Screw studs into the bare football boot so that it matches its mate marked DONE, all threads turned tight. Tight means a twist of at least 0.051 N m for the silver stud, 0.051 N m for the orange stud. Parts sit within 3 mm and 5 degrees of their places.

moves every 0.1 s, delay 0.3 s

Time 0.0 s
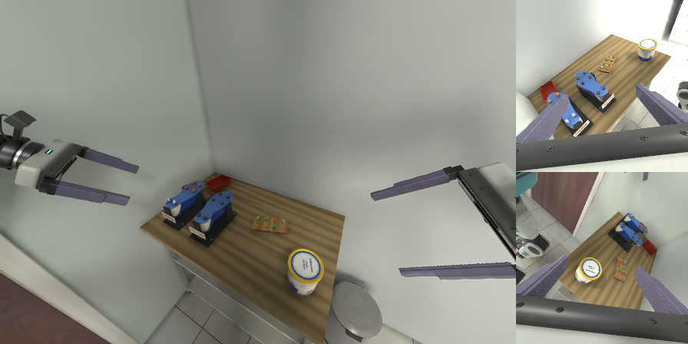C533 R560568304426562526502464593128e625572229 L416571344573561530536503407128e369564256

hold
R500503500 L500503500
R500510500e500509500 L500510500e500509500
R500517500e500518500 L500518500e500518500
R500523500e500522499 L500523500e500522500
R500524500e500522498 L500524500e501523500
R500522500e500521499 L500521500e500521500
R500517500e500519502 L500516500e499518501
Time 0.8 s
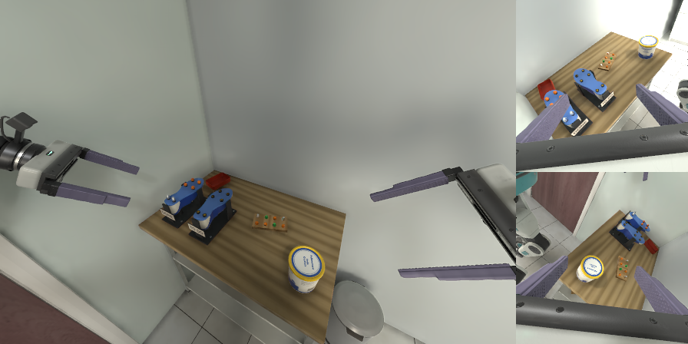C533 R560569304426562526502464593128e625571229 L416572344573561530536503407128e369563256

R500510500e500514503 L500510500e499512501
Le499504500
hold
hold
R500501500
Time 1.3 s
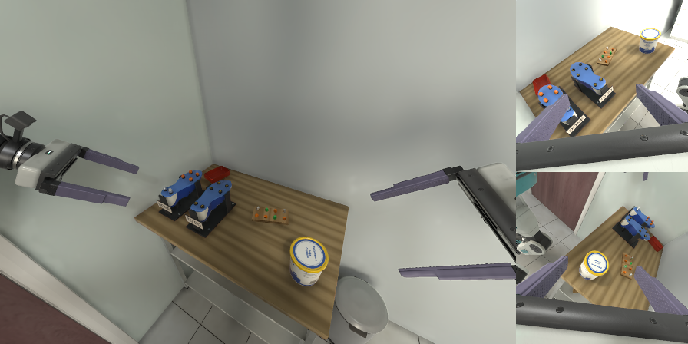C533 R560568304426562526502464593128e625572229 L416571344573561530536503407128e369563256

hold
B500500495
B500500480
R501500500 L501500501 B500500463
B500500452
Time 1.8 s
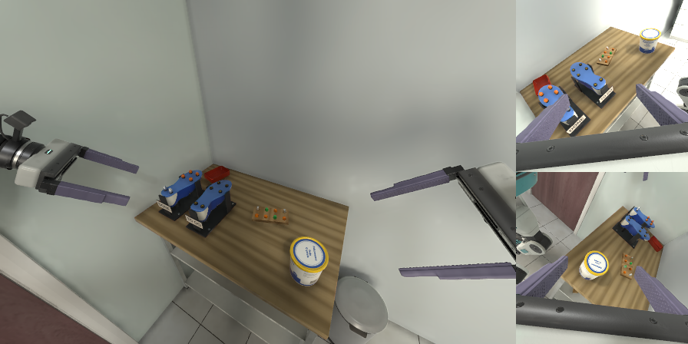C533 R560568304426562526502464593128e625572230 L416571344573561530536503407128e369563256

B500500451
B500500460
B500500478
B505500495
L498500499 B518500501
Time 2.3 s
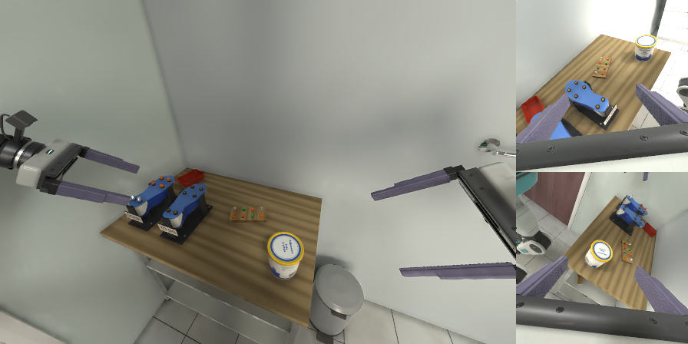C533 R560568304426562526502464593128e625572231 L416571344573561530536503407128e368563254

B532500501
B537500500
R500501501 L501501501 B530500500
B514500500
hold
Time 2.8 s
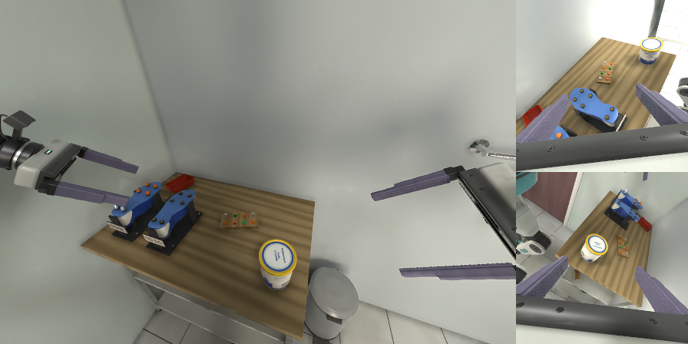C533 R560568304426562526502464593128e624572227 L416571344573561530536504407128e368564254

hold
hold
hold
hold
L511507503500501500460
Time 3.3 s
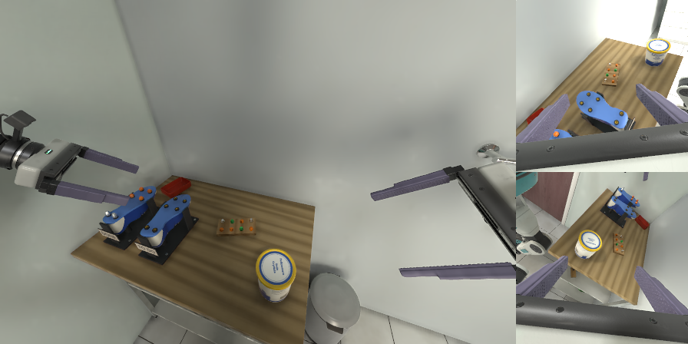C533 R560568304426562526502464593128e625572230 L416571344573561530536504407128e369563257

L524515506500502500460
L536523509500505500460
L544527510500507500460
L543527509501508503460
L538524508502507507460
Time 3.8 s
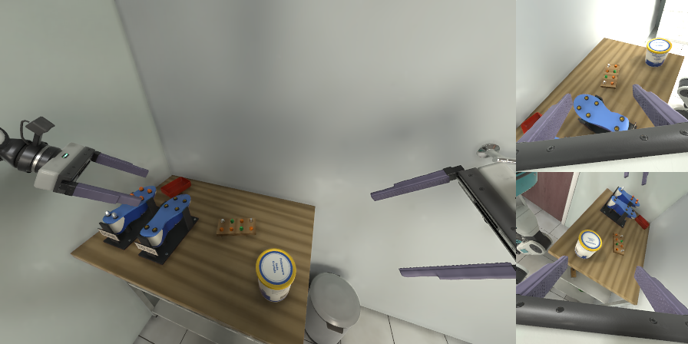C533 R560568304426562526502464593128e625572229 L423576346574561528533503406105e369563257

L530519506504504512468
L524515504505502516500
L520512503506500518500
L518511504506499518500
L516511503507499518500
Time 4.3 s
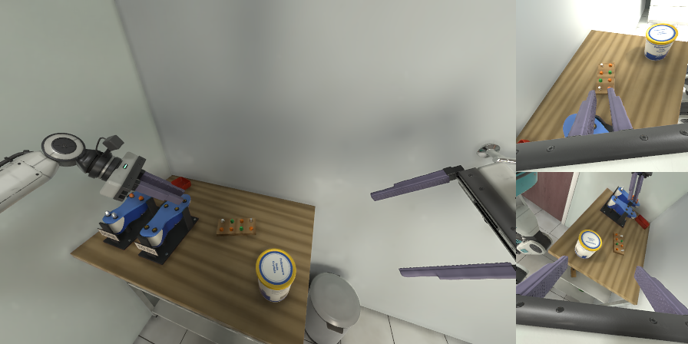C533 R560568304426562526502464593128e625572229 L444589350567571522521510403023e371560267

L516510503507499518500
L516510502507499518500
L517511503508498518500
L518512503508498517500
L518512503508499516500
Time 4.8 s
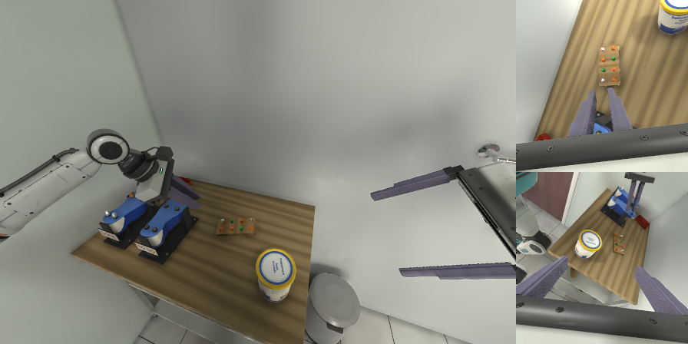C533 R560568304426562526502464593128e625572229 L453595352538587532515528405023e378564278

L516511502506499513500
L514508501504499509500
L508505501503500504500
L502502501501500501500
hold
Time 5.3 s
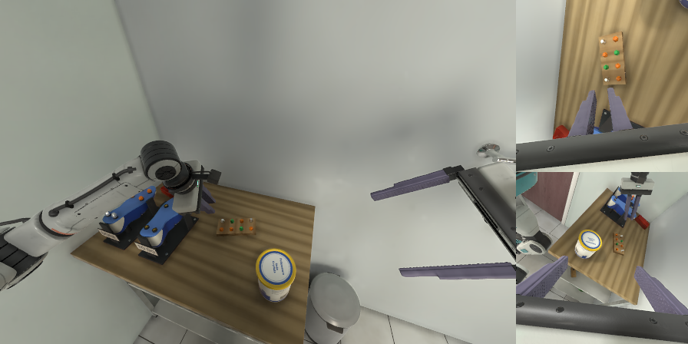C533 R560568304426562526502464593128e625572229 L463601353511589545507544410023e392570290

L500500500
L500501501499501500500
L501510505496502501500
L502520511491503502500
L503525514484506504500
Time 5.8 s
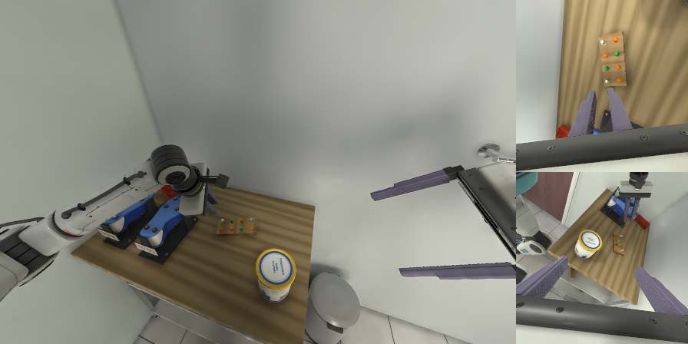C533 R560568304426562526502464593128e625572229 L464602353509588546506545411023e395571292

L503525514479508506500
L503525512479508506500
L502524510481508506500
L501521508486506505500
L501516505492503504500
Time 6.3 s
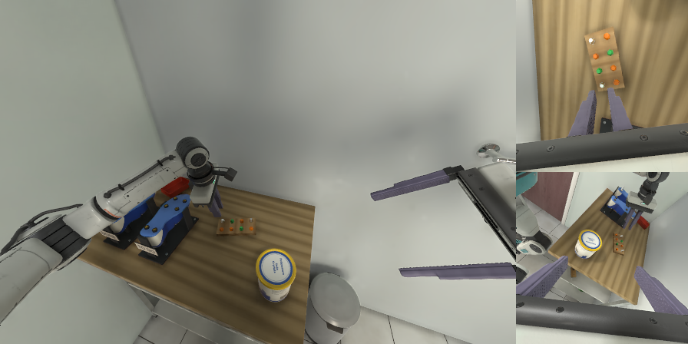C533 R560568304426562526502464593128e625572229 L466614359506598519494519402023e405571299

L500509503
L499503501
hold
L500500500500500500500
hold
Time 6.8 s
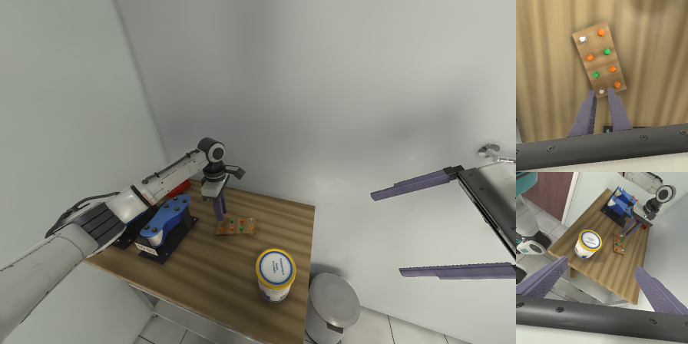C533 R560568304426562526502464593128e625572229 L466623362500600500486500401023e419569306

hold
hold
Le494490502
Le491482504
Le491480504
Le492480504
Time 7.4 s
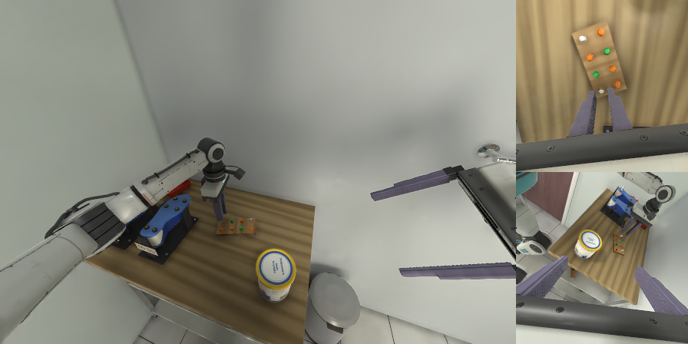C533 R560568304426562526502464593128e625572229 L466623362500600500486500401023e419569306

Le493479504
Le494479503
Le496480503
Le498481503
Le499480503
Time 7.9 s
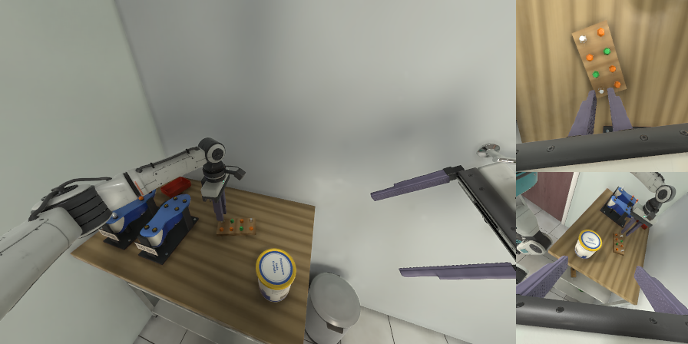C533 R560568304426562526502464593128e625572229 L466623362500600500486500401023e415558308

Le499481502
hold
hold
L500506500500499500500
L500511500
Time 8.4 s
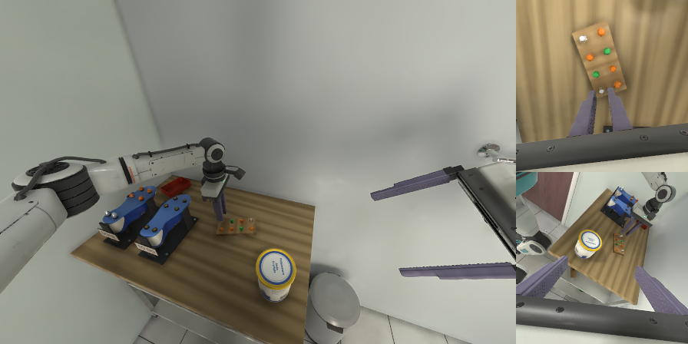C533 R560568304426562526502464593128e625572229 L466623362500600500486500401023e413547310

L501514500500499500500
L501514501
L500511501
L500508500
L500504500
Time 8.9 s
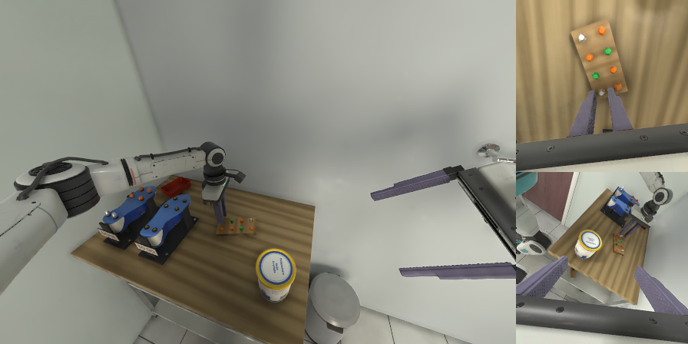C533 R560568304426562526502464593128e625572229 L466627362500600500487500401023e414549310

L500501500
hold
hold
L500500500500500500486
hold
hold
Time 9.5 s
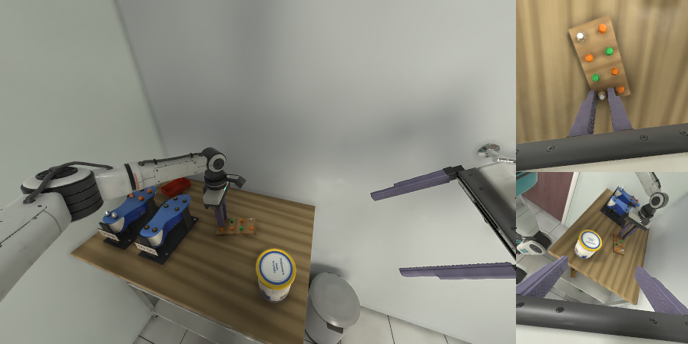C533 R560568304426562526502464593128e625572229 L466630363500600500487500401023e414551310

hold
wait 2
L500492500
L500479500
L495465498500496500500e492483499
L486455493500491500500e482477495
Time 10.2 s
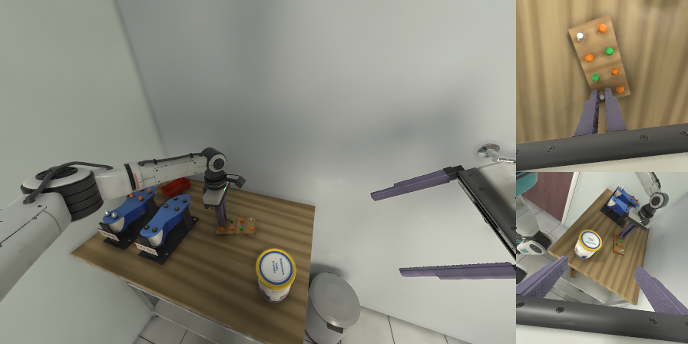C533 R560568304426562526502464593128e625572229 L466630363500600500487500401012e414551310

L474454487500487500500e470478488
L461463482499484500500e462485482
L453473478499481500500e458490475
L448480476499480500500e457493470
L447483475499480500500e459496467
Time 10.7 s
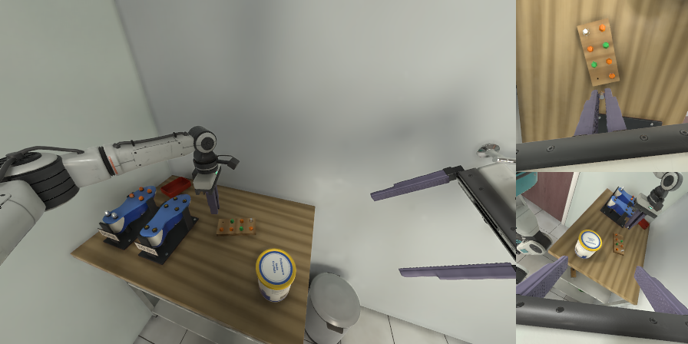C533 R560568304426562526502464593128e625572229 L460611360500600501500501400012e406541307

L447485475499481500500e463495464
L449488476499484501500e468498465
L454490478499487500500e474501467
L463496483499491500500
L476502489
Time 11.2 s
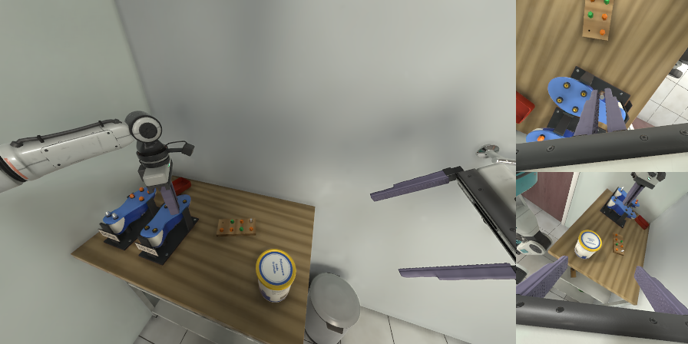C533 R560568304426562526502464593128e625572229 L432599346500600501536501407012e383538289

L487505494499499501500
hold
hold
hold
L500508500
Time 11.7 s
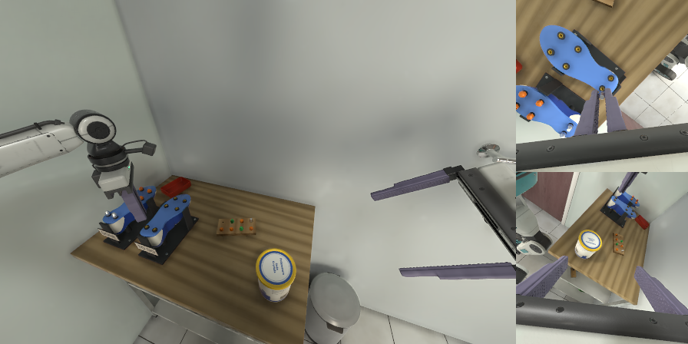C533 R560568304426562526502464593128e625572229 L415597338500600500549500413012e373538276

L501515500
L501516501
L500514500
L500510500
L500506500
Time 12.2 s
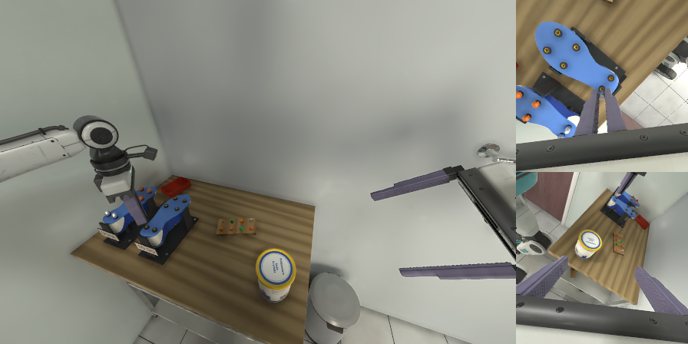C533 R560568304426562526502464593128e625572229 L415601338500600500549500413012e373539276

L500505500
L500505500
hold
hold
L500501500500519500500
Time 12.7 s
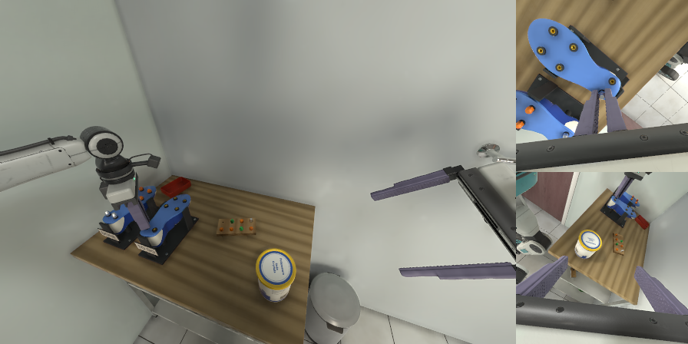C533 R560568304426562526502464593128e625572229 L415606338500600500549500413012e373540276

L500501500500539500500
L500501500500549500500
L500501500500553500500
L500501500500555500500
Re500500500 L500501500500556500500e500497500
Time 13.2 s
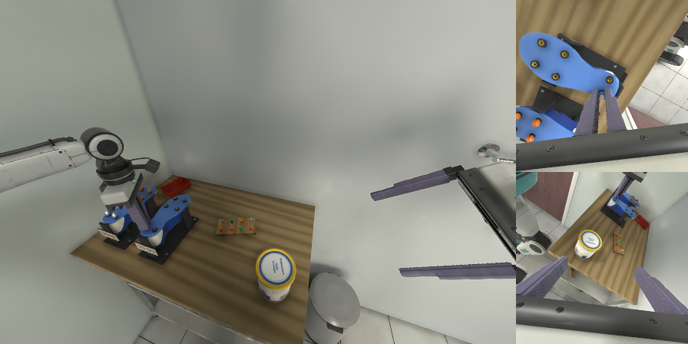C533 R560568304426562526502464593128e625572229 L415607338500600500522500402012e373540276

L500501500500555500500
L500501500500555500500
L500501500500555500500
L500501500500555500500
L500501500500555500500
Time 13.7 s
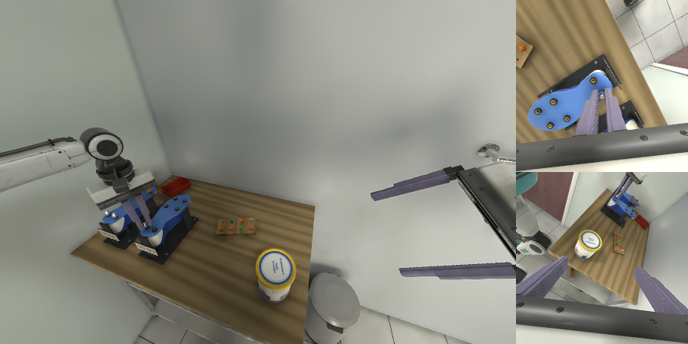C533 R560568304426562526502464593128e625572229 L415607338500600500427500432012e373540276

L500501500500555500500
L500501500500554500500e500498502
L500501500500554500500
L500501500500555500500
L500501500500555501500
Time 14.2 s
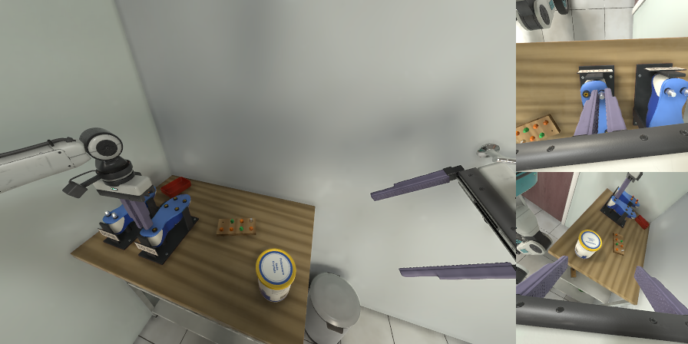C533 R560568304426562526502464593128e625572229 L415607338500600500405500530012e373541276

L500501500500555501500
L500501500500555500500
Re501500500 L500501500500555500500e500497500
L500501500500554500500
L500501500500554500500
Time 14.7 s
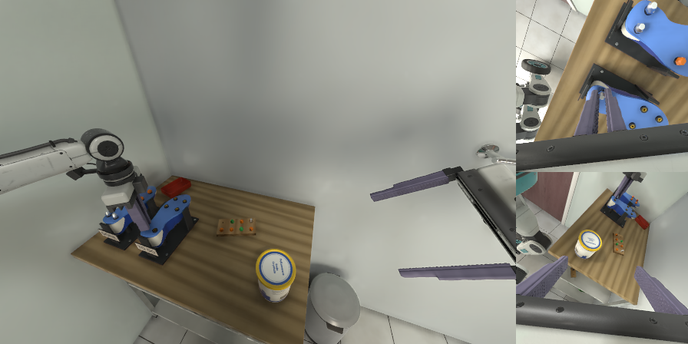C533 R560569304426562526502464593128e625572229 L415607338500600500479500598012e373541276

L500501500500555500500
L500501500500555500500
L500501500500555500500
L500501500500555500500
L500501500500551500500
